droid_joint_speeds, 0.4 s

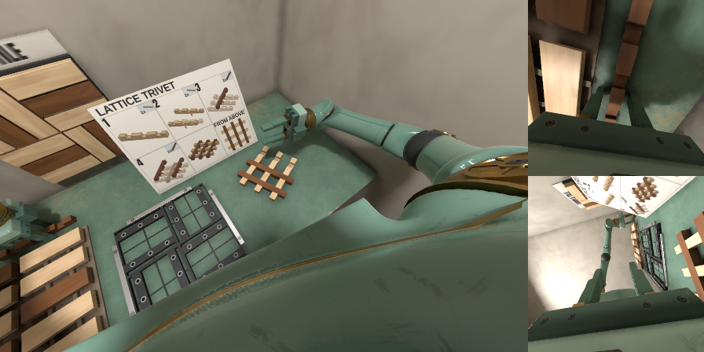R joints 35 51 -46 82 -52 84 -36, 447 -193 179, -1 100 0, -2 0 -100, 46. L joints 66 50 -77 45 -121 83 72, 517 516 14, -1 0 -100, 98 21 -1, 42. Torso joints 369. Base. Camera 116 -29 568, 45 -22 -86, -43 -90 0

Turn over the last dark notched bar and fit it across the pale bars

[0.00, 0.00, 0.00, 0.00, 0.00, 0.00, 0.00, 0.58, 0.01, -0.01, 0.00, -0.02, 0.00, 0.01, 0.00, 1.00, 0.000, 0.000, 0.000, 0.000]
